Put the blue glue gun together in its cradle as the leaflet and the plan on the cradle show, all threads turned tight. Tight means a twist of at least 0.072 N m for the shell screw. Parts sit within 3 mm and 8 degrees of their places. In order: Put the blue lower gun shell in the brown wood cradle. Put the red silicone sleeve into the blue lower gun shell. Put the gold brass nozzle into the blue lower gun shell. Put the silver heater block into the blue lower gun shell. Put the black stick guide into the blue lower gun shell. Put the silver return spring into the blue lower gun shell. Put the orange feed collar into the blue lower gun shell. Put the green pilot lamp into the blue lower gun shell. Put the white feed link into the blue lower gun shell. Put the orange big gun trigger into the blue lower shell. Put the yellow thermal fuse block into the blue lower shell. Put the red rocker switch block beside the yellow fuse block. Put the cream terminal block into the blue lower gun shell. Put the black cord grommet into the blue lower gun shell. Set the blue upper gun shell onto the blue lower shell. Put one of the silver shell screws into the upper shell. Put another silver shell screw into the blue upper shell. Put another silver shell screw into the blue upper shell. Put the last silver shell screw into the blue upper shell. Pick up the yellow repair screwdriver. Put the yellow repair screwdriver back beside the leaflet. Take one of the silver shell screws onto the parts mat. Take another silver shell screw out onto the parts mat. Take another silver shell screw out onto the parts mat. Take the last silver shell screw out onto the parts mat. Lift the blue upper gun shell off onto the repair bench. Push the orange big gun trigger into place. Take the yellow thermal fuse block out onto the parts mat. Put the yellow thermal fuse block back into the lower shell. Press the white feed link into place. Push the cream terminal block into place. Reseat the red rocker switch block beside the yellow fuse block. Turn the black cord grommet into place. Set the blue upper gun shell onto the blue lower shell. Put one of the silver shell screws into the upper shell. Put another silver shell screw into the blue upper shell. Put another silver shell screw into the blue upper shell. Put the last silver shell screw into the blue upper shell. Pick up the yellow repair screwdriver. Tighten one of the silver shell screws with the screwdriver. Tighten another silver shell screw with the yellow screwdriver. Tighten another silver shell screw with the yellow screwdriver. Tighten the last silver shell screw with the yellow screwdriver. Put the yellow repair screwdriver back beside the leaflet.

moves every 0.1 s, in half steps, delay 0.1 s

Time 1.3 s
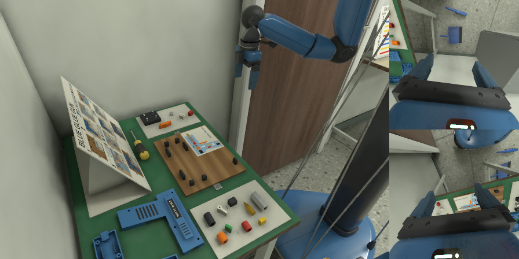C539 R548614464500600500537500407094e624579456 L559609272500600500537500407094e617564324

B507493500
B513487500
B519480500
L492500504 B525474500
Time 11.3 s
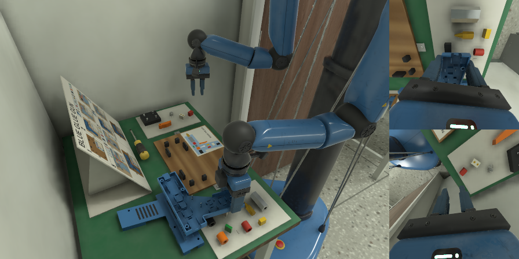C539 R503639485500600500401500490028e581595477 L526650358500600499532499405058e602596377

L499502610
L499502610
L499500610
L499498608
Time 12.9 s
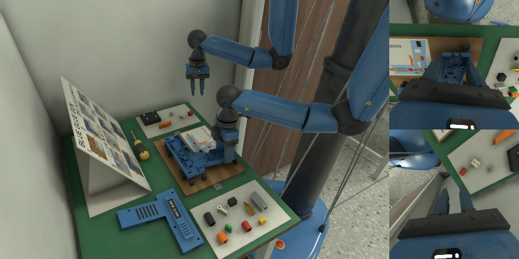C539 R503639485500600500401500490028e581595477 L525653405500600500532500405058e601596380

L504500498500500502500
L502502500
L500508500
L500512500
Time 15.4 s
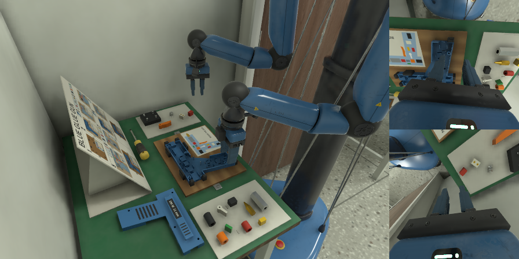C539 R503639485500600500401500490028e581595477 L528646393499600500534500406037e606596378

L515502396500494500500
L517500396500494500500
L517500396498492500500
L517502396498492500500
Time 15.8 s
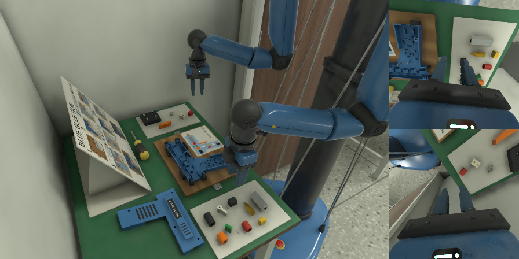C539 R503639485500600500401500490028e581595477 L532646369499600501538501408036e611596379

L515502396498494500500
L515506398498494498500
L513512408498494498500
L507522440
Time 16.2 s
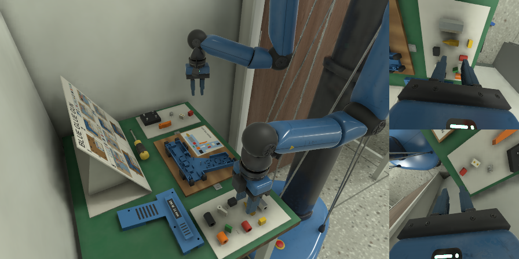C539 R503639485500600500401500490028e581595477 L535647347500600500543501410036e609596379

L504532472
L502522490
hold
hold
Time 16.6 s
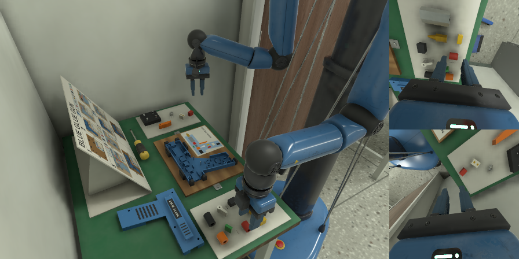C539 R503639485500600500401500490028e581595477 L536651341500600500544500410036e607596379

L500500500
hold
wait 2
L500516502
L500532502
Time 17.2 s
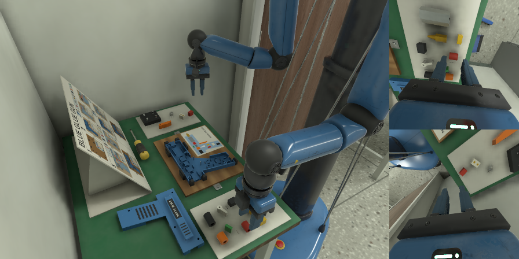C539 R503639485500600500401500490028e581595477 L536652341500600499544500410036e607596379

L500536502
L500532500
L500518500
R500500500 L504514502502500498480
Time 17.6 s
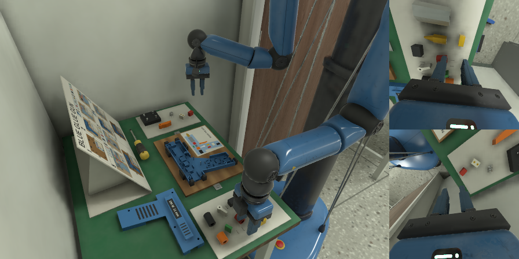C539 R503639485500600500401500490028e581594477 L536658341499600499544500410036e607596379

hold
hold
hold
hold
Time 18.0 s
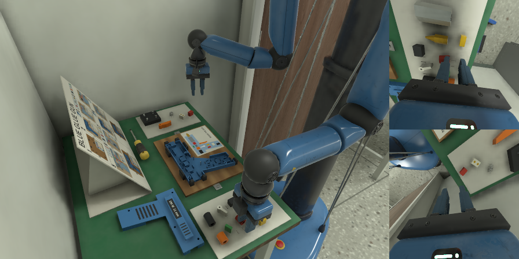C539 R503639485500600500401500490028e581594477 L535658342498600501544502410017e607596378

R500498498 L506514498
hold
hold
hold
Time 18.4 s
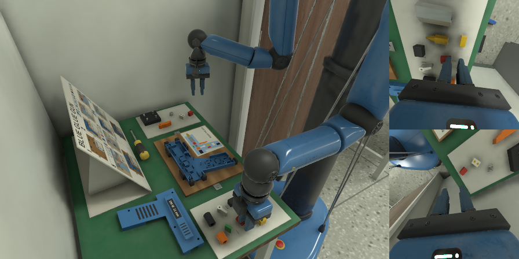C539 R503639485500600500401500490028e581594477 L535658342498600501544501410016e607596378

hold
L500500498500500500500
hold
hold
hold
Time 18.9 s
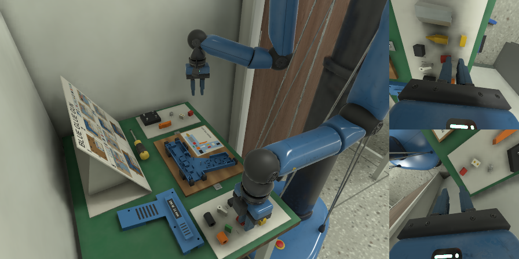C539 R503639485500600500401500490028e581595477 L535658342498600501544502410016e607596379

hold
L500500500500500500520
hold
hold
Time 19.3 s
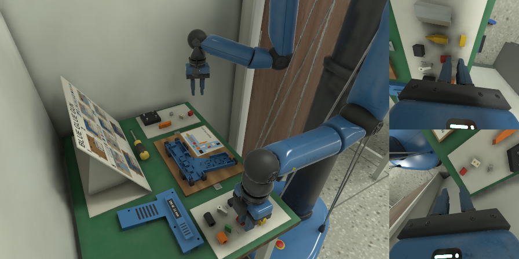C539 R503639485500600500401500490028e581595477 L535658342498600501544502410016e607596378

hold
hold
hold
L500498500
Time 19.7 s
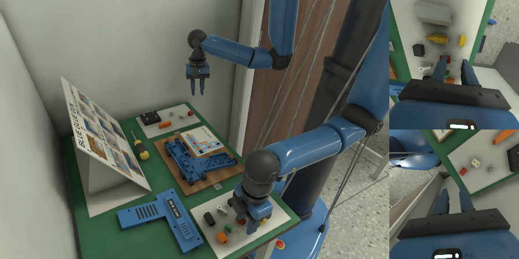C539 R503639485500600500401500490028e581595477 L535658342498600501544502410036e607596378

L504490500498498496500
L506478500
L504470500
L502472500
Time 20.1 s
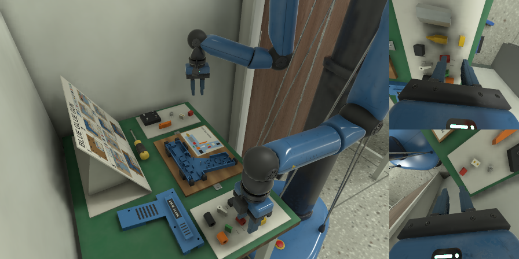C539 R503639485500600500401500490028e581595477 L536655342500600500544500410036e607596378

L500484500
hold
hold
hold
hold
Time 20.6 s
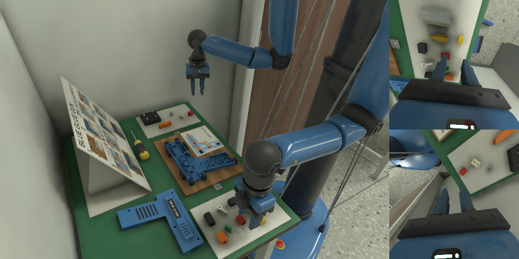C539 R503639485500600500401500490028e581594477 L536652342500600500544500410036e607596379

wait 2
L494498510500488500500
L486498520500478500500
L484500522500476500500
L488500518500480500500
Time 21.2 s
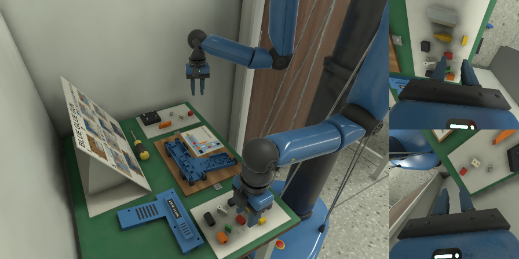C539 R503639485500600500401500490028e581594477 L535651344500600500552500414036e606596378

L494500510500488500500
hold
L500500500
hold
